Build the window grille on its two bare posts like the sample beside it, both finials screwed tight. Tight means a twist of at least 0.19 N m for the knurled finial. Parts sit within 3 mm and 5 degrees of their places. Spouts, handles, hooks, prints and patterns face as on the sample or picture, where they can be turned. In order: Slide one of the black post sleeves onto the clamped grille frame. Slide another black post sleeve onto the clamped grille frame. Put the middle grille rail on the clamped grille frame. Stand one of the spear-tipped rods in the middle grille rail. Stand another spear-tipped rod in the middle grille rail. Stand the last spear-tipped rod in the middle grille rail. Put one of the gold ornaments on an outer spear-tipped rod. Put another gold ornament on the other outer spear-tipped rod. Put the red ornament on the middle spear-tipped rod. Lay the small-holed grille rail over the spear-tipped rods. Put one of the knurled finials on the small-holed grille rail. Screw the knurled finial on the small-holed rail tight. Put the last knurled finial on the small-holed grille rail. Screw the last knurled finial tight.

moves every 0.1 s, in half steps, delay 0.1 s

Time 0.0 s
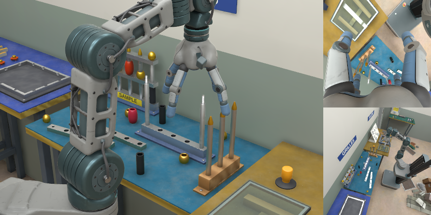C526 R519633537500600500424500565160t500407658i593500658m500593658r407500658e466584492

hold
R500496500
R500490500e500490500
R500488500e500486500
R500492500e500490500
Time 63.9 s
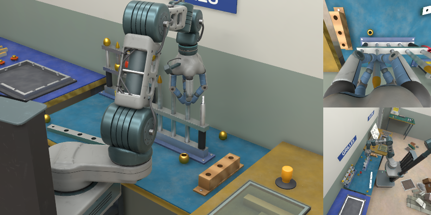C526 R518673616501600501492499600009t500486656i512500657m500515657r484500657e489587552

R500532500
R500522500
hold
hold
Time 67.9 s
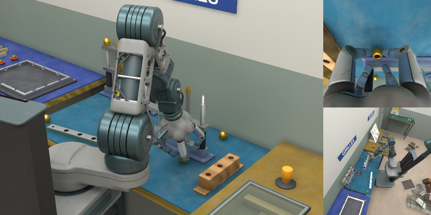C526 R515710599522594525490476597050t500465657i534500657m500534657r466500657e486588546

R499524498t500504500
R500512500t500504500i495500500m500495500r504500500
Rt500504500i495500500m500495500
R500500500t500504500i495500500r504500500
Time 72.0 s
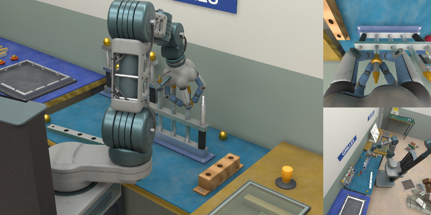C526 R518675616522594526489476597025t500477656i521500656m500521656r476500656e482583538

R499534498m498479489
R499522503m498479489
R500510500m498479489
Rm498479489
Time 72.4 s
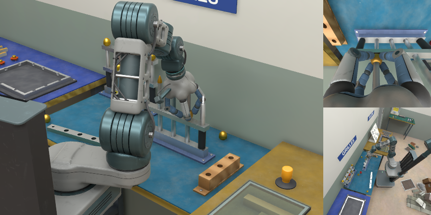C526 R518684616522594526489476597025t500477656i521500656m500521656r476500656e483585542

R500502500m498479489
Rm498479489
Rt500510496i484500492m499484492r518500491
Rt500503499i495500498m500494498r506500498
R500500500t500499500i501500500m500501500r499500500
Rt500497500i503500500m500503500r497500500
R501496502t500495500i505500500m500505500r495500500
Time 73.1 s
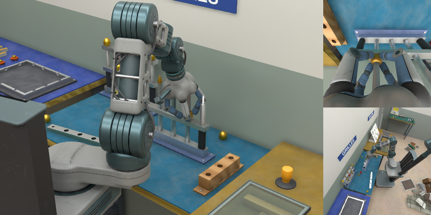C526 R518683616522594526489476596029t500475657i523500657m500523657r474500657e483585541

R501480502493500508500t500491500i511500500m500510500r491500500
R504460503485500514500t500493500i509500500r493500500
R504444504477500521500r496500500
R503432505473500522500i500500501m500500501
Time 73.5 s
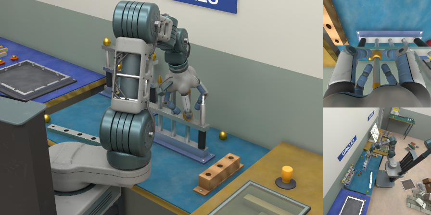C526 R518678616516597519491482598046t500467657i532500657m500532657r467500657e484584542

R503422505475500521500t500504499i492500498m500492498r507500498
R501418506479500517500t500502501i499500501m500499501r502500501
R493418513486504512500t500503500i494500498m500493498r506500499
R480422523492508506500t500499501i503500501m500503501r499500501
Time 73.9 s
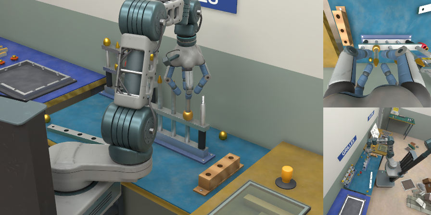C526 R518661617502600503493497600041t500469657i529500657m500529657r470500657e487585549

R462444544495514503500
R444468562498520501500
R430490575500524500500
R426500580500526500500
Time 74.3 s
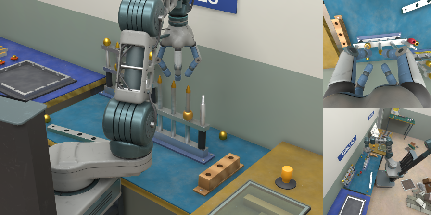C526 R509651627500600501504499600044t500468657i531500657m500531657r469500657e486585557

R424506580500528500500
R425510582500528500500
R426514580500526500500
R428524576501524502500
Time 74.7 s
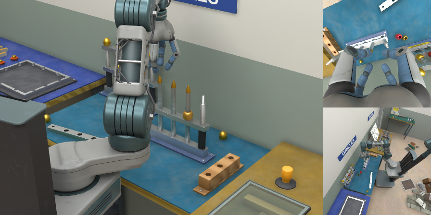C526 R493653644500600500525500597044t500468657i531500657m500531658r469500657e482587571

R436542570503522501500e483526560
R444558562502520499500
R451574554502516499500
R453584550503510501500
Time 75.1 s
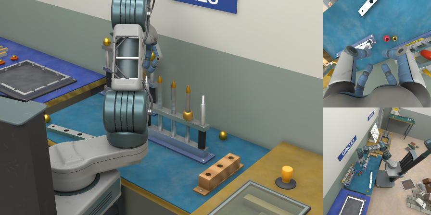C526 R480662658500600500540500592044t500468657i531500657m500531658r469500657e477593585

R456588546501506502500
R458588546
R459590547502500499500
R462588546504500498500
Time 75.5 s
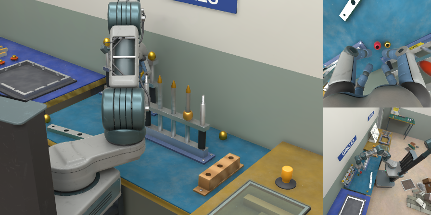C526 R470681669500600499544501590044t500468657i531500657m500531658r469500657e472599597

R471582541508500494500
R482574536512498492500
R495558525514498488500
R504542518516500487500e487516496
